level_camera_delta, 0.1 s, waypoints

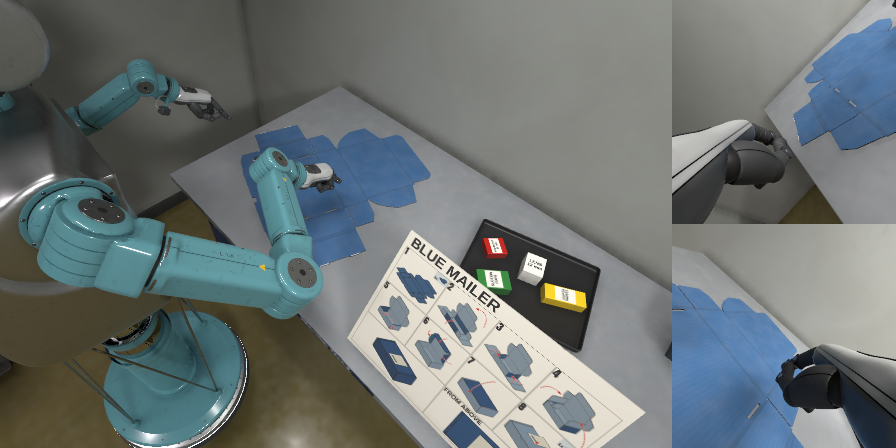R -25 761 696, 15 98 8, 82 -17 54, 0, tips 33 78 95, 28 107 124, 5 41 64. L -369 742 961, 8 100 5, -80 10 -60, 0, tips 33 -78 94, 28 -106 124, 5 -40 64. Base. Camera 1622, 1 79 62, 100 -1 0

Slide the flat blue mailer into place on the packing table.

R528525458505509491500t500500500i501504498m500499500 L548516515504506493500t500500500i500497498m500500500 B500500500
